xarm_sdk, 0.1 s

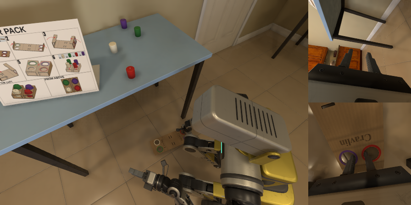R 189 -321 48, 0 0 -100, 59 -80 0, 28. L 457 163 573, 98 -10 -15, -15 1 -99, 41. Base. Camera 317 249 1336, 16 -55 -82, -97 -25 -2
right.set_servo_cartesian([189.4, -321.3, 48.5, 180.0, 0.1, 36.5])
right.set_gripper_position(214)
left.set_servo_cartesian([456.9, 162.5, 572.6, -98.8, -0.2, -95.5])
left.set_gripper_position(314)
base.move(0.0, 0.0, 0.0)

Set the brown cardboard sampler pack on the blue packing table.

right.set_servo_cartesian([197.4, -321.3, 68.5, 180.0, 0.1, 38.5])
right.set_gripper_position(163)
left.set_servo_cartesian([456.9, 162.5, 572.5, -98.8, -0.2, -95.5])
